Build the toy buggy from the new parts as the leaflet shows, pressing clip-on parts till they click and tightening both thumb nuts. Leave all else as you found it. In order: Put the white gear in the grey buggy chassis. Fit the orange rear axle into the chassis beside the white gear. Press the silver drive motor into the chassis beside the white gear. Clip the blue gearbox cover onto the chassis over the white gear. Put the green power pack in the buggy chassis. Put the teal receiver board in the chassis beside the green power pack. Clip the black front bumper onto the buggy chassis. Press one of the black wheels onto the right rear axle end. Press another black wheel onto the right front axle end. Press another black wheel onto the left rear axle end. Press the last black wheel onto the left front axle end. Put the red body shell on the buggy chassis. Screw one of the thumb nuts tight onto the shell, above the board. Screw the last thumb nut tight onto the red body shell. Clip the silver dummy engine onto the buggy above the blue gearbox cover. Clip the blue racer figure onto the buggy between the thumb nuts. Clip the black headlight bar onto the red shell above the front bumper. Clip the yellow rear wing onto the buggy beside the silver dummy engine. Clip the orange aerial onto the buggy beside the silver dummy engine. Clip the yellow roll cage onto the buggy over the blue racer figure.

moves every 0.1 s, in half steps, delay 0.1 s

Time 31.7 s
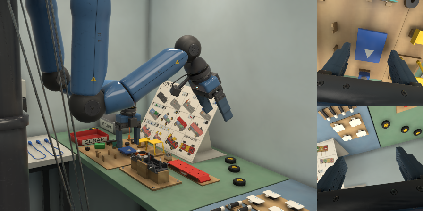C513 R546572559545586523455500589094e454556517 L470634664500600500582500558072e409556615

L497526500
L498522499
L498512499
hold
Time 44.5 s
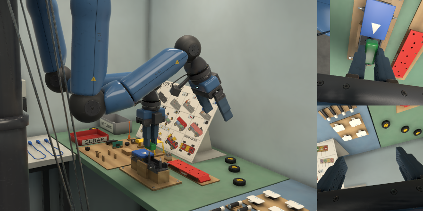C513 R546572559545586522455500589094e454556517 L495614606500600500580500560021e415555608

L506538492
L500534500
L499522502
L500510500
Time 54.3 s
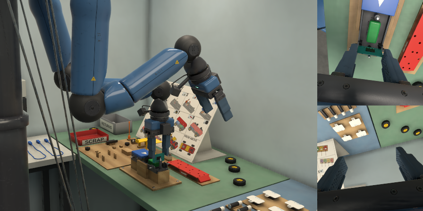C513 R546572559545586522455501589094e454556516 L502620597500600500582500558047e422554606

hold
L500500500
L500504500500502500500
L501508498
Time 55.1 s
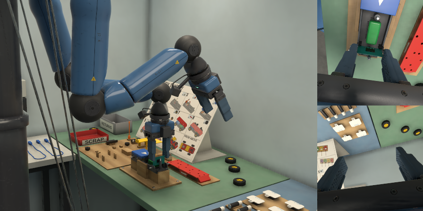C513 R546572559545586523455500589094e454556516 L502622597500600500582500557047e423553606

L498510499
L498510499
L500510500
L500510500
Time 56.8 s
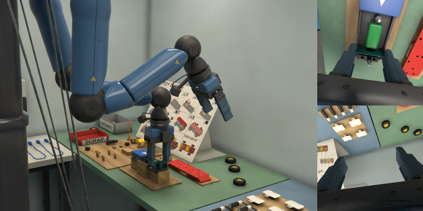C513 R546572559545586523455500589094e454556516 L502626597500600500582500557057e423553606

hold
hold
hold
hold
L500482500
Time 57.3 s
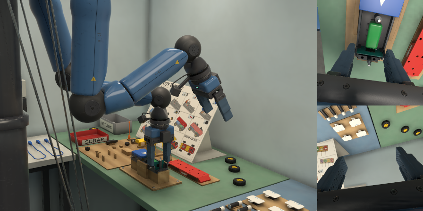C513 R546572559545586523455500589094e454556516 L502626597500600500582500557055e423553606

L498464503
L490462517
L479468534
L466480562
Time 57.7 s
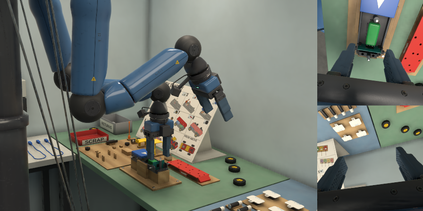C513 R546572559545586523455500589094e454556516 L501620598500600500582500557055e421554606

L455494584499500502516
L449500589
L449502592
L449502592
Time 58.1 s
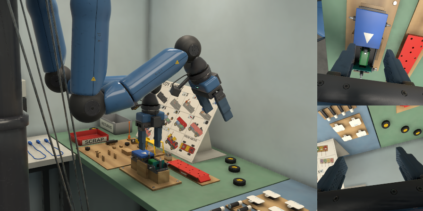C513 R546572559545586523455500589094e454556516 L492618615500600499582501557055e412556609

L450500590
L450500590
L449500592
L449500592
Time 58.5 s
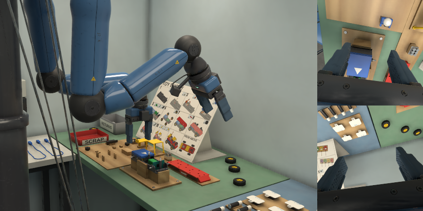C513 R546572559545586523455500589094e454556517 L481618635500600499582501557071e405556610

L449502592
L450506590
L452510591
L452514591
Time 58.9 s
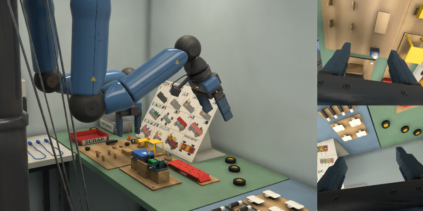C513 R546572559545586523455500589094e454556516 L470619655500600499582501557071e404556611

L452520591
L452526589
L453530587
L454534585
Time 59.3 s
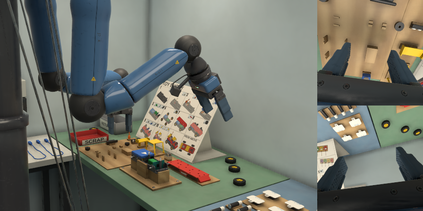C513 R546572559545586523455500589094e454556516 L459623675500600499582501557071e407556616

L458536581
L471538556
L486536529
L496522512
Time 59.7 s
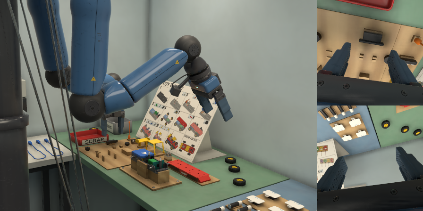C513 R546572559545586523455500589094e454556516 L450631691500600499582501557071e410554625

L500506503
hold
hold
L500514500500498500500
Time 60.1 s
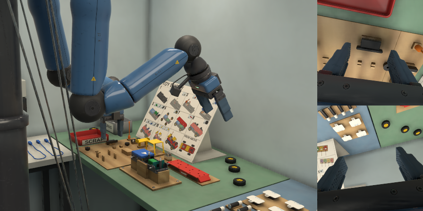C513 R546572559545586523455500589094e454556516 L450634693500600500582500557071e411554627

L500528500
L500530500
L500524500
L500512500
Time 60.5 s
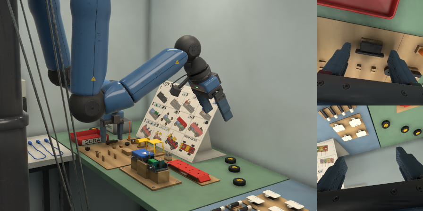C513 R546572559545586523455500589094e454556516 L450639693500600499582501558071e412553628

hold
hold
L498500499501500498460
L498500499500500500460
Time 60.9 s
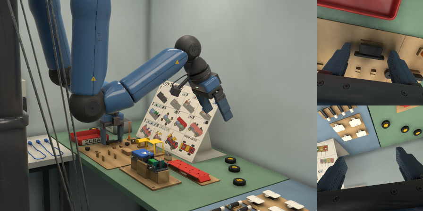C513 R546572559545586523455500589094e454556516 L450640693500600500582500558071e412553628

L500500500500500500460
hold
L500500500500500500460
L500498500500500500490
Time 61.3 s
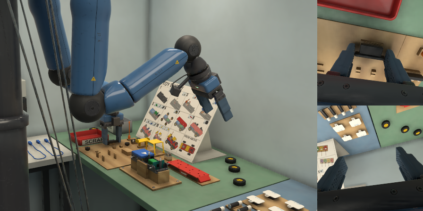C513 R546572559545586522455500589094e454556516 L450641693500600500582500558055e412553628

L500498500500500500490
L500500500500500500490
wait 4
L498480499
L501462496
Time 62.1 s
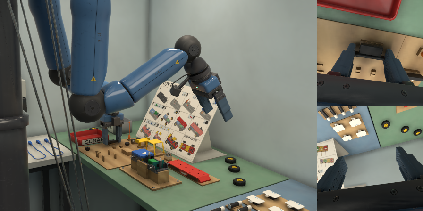C513 R546572559545586523455500589094e454556516 L450641693500600500582500558055e412553628

L510452480
L523448460
L537446437
L544448421
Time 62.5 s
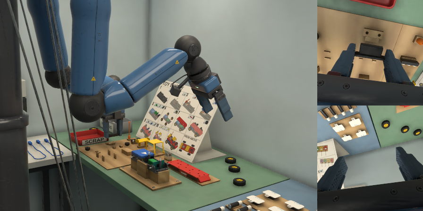C513 R546572559545586522455501589094e454556516 L452630688500600500582500558055e409555623

L547452413
L548454411
L551462411
L552470409
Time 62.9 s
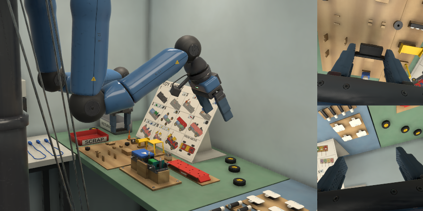C513 R546572559545586522455500589094e454556516 L462619670500600501582500558055e405556613

L552478407
L553484405
L554492403
L556498402
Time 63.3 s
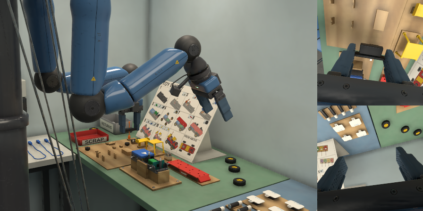C513 R546572559545586522455501589094e454556517 L474614650500600501582500558055e404556610

L556500402
L554500403
L554500403
L554502403
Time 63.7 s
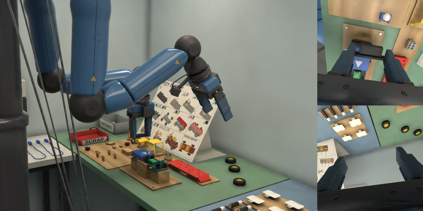C513 R546572559545586522455501589094e454556516 L485613628500600501582500558055e408556610

L556500402
L556500402
L554500403
L552502407
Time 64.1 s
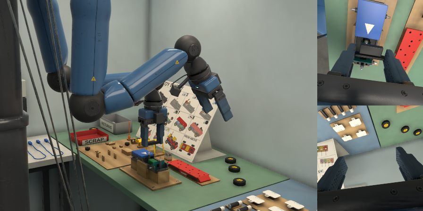C513 R546572559545586522455501589094e454556517 L497614607500600500582500558055e417555608

L543514425
L532530447
L516540472
L503542492
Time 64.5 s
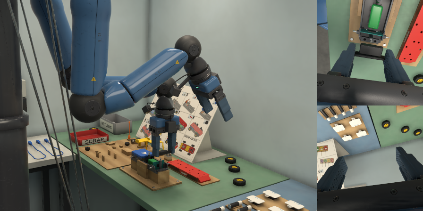C513 R546572559545586522455500589094e454556516 L506617590500600500582500558055e428552604

L497534500
L499522502
L500510500
hold
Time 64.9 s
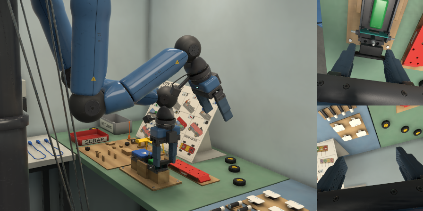C513 R546572559545586522455501589094e454556516 L507625590500600500582500558055e429551603

L501500498
hold
L500500500
L499504502
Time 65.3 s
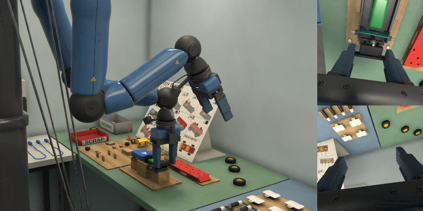C513 R546572559545586523455500589094e454556516 L507625589500600500582500558055e430551603

L500508500500502500500
L500510500
L500510500
L500510500
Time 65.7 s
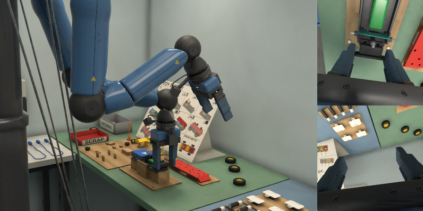C513 R546572559545586522455500589094e454556516 L507627589500600500582500557055e430551603

L500510500
L500512500
L500508500
hold
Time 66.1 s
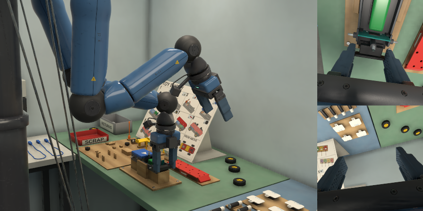C513 R546572559545586523455500589094e454556516 L507629589500600500582500557055e431551603

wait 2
L500506500
L500510500
L500514500
L498518499
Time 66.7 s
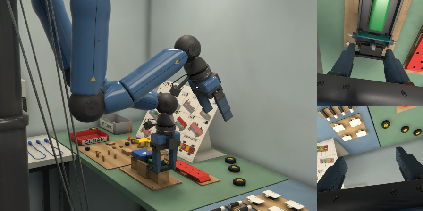C513 R546571559545586523455500589094e454556516 L507630589500600500582500557055e431551603

L497518500
hold
hold
L497504500
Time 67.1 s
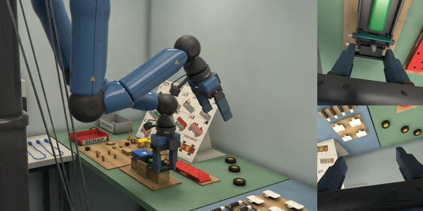C513 R546572559545586523455500589094e454556516 L507631589500600500582500557055e431551603

L497494500
L499486502
L499478502
L500476500
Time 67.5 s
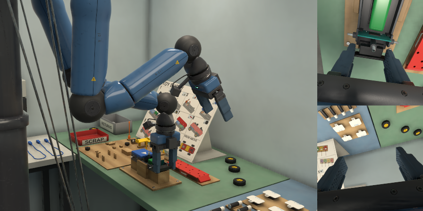C513 R547572559545586523455500589094e454556516 L507629589500600499582500557055e430551603

L498480499
L500488500
hold
hold
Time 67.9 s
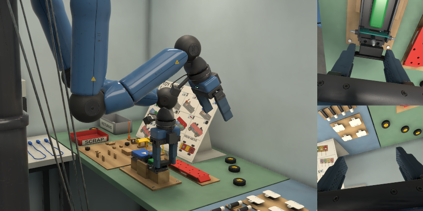C513 R546572559545586523455500589094e454556517 L507625589500600500582500557055e430551603

hold
L500500500494500495500
L500500500487500490500
L497500500486498489500
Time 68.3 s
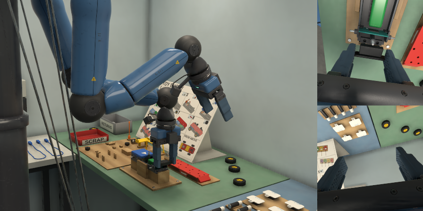C513 R547572559545586523455500589094e454556517 L507625589501600498582500557055e429552603

L499500502487498490500
L500502500492500494500
hold
L500500500
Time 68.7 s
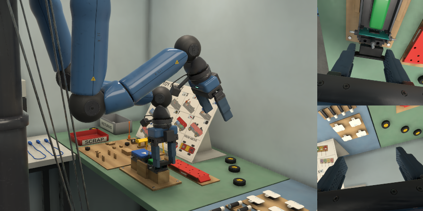C513 R546572559545586523455500589094e454556516 L507625589508599489582500558055e424553605

hold
hold
L500504500
L500508500
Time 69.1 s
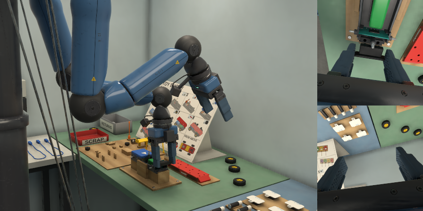C513 R546572559545586523455500589094e454556516 L507625589508599489582500558055e424553605

L500510500
L500510500
L498510499
L500510500
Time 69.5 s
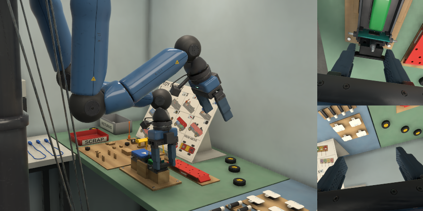C513 R546572559545586522455500589094e454556516 L507628589508599489582500558055e425553605

L500510500
L500506500
hold
L499500502
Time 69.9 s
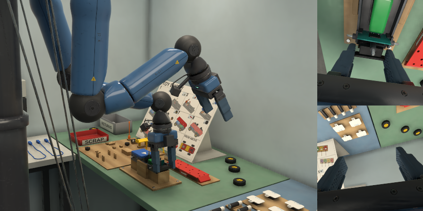C513 R546572559545586523455500589094e454556516 L507630589508599489582500558055e425553605

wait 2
L499504502
L499508502
L499512502
L499516502
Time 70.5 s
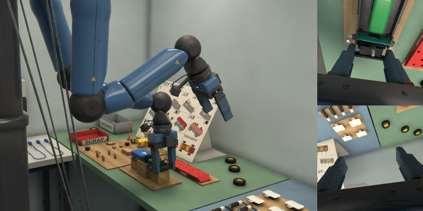C513 R546572559545586523455500589094e454556516 L507630589508599489582500558055e425553605

L499518502
hold
hold
L498510503
L498506503502500501510
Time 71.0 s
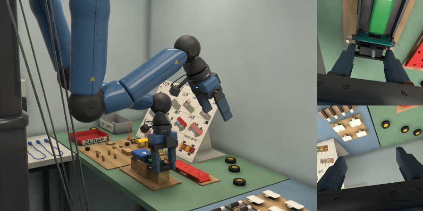C513 R546572558545586523455500589094e454556516 L507631589508599489582500558055e426553605

L498504503502500501509
hold
L499504502
hold
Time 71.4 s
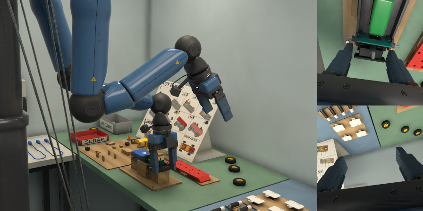C513 R546572559545586523455500589094e454556517 L507631590508599489582500558065e425553605

hold
hold
hold
hold
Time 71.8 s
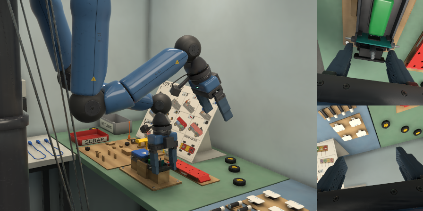C513 R546572559545586523455500589094e454556517 L507631590508599489582500558064e425553605

L499482502
L496464505
L495456506
L490458513
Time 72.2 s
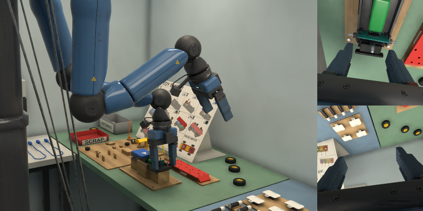C513 R546572559545586523455500589094e454556517 L507626590508599489582500558064e424553605

L475470541506504502500
L459482572513506502500
L450494590515508504500
L447500598516510502500
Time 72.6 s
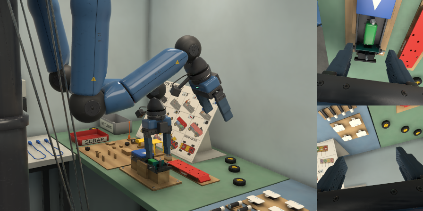C513 R546572559545586523455500589094e454556516 L500620602507600495584497555064e418555607

L445500601518510503500
L443500600519508504500
L444500598519508504500
L446500599518510503500
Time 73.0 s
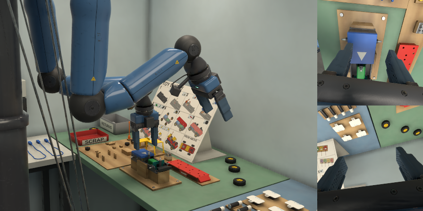C513 R546572559545586523455500589094e454556517 L488620624505600507587492548064e407556609

L446500599518510503500
L445500601518508506500
L445500601518508506500
L445500601519510504500
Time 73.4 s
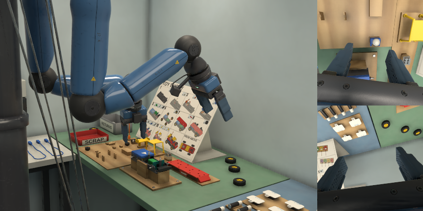C513 R546572559545586523455500589094e454556516 L476620646503598519591490541064e400556608

L446498599521510506500
L446498599520508507500
L445498601518508506500
L445498601518510506500
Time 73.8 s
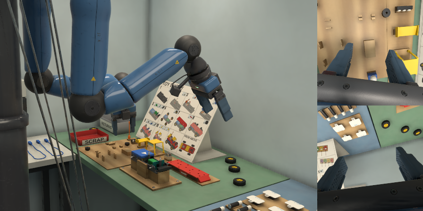C513 R546572559545586523455500589094e454556516 L464620668500595532594488533064e397556606

L446500599520510507500
L446500599520508507500
L446502599517508508500
L446504602518508509500
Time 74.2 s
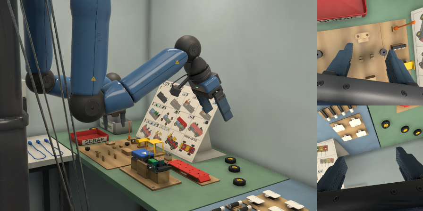C513 R546572559545586523455500589094e454556516 L452620690499590544596489525064e398556606

L446508602518508509500
L446512599518508509500
L447516598518508509500
L447516598518508509500
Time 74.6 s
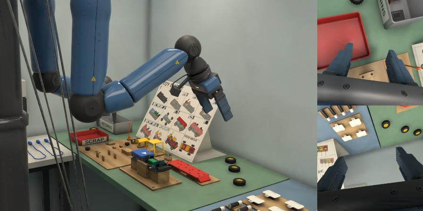C513 R546572559545586523455500589094e454556516 L440622712496584555598493518064e402556611

L446516599517508508500
L447518598517508508500
L448518596518506509500
L450520590517506510500
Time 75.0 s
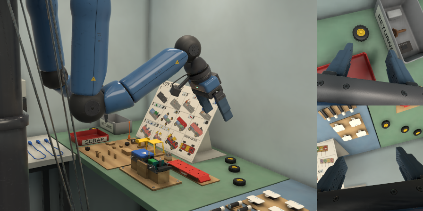C513 R546572559545586523455500589094e454556516 L428626734495576565599497512064e406555623

L465528567511504506500
L484532538506502502500
L494520515
hold
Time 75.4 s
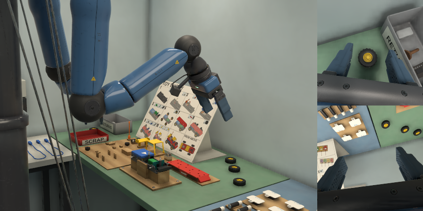C513 R546572559545586522455500589094e454556516 L421633746494571570600500509064e408551637

hold
hold
L502500501
hold
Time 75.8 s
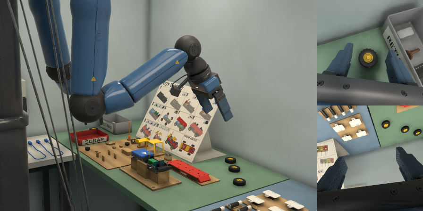C513 R546572559545586523455500589094e454556516 L421633746494571571600500509064e408551638

L500508503
L499524504
L498532506
L500532507
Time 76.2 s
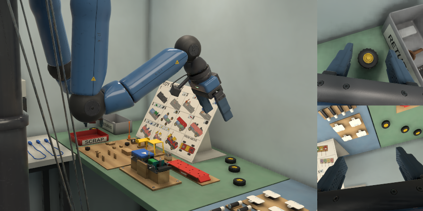C513 R546572559545586523455500589094e454556516 L421636747494571571600500509064e408550640

L499524504
hold
hold
L501500498
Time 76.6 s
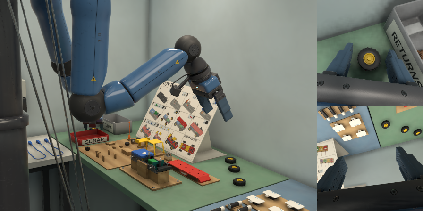C513 R546572559545586522455501589094e454556516 L421640748494571571600500509064e410547647

L501500498500500500460
L500500500500500500460
L500500500499500502460
hold
